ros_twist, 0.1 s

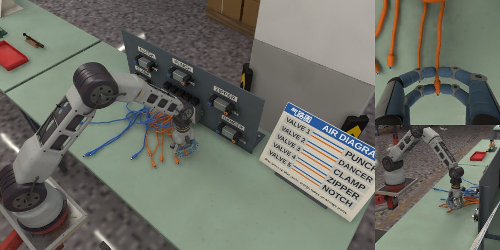R 853 -202 36, -4 -7 -100, 91 -42 0, 1, tips 19 -9 129, 18 8 129, -18 11 131, -18 -11 130. Base. Camera 278 -740 1089, 50 45 -74, 65 -76 -2

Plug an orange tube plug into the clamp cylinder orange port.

twist: {linear: {x: 0.002, y: 0.028, z: 0.029}, angular: {x: 0.00, y: 0.01, z: 0.15}}
gripper: {position: 0.000}
thumb: {thumb_x: 0.000, thumb_y: 0.020, thumb_z: -0.010}
index: {index_x: 0.000, index_y: -0.030, index_z: -0.020}
middle: {middle_x: 0.000, middle_y: -0.029, middle_z: -0.019}
ring: {ring_x: 0.000, ring_y: 0.031, ring_z: -0.019}
cmd_vel: {linear: {x: 0.000, y: 0.000}, angular: {z: 0.00}}
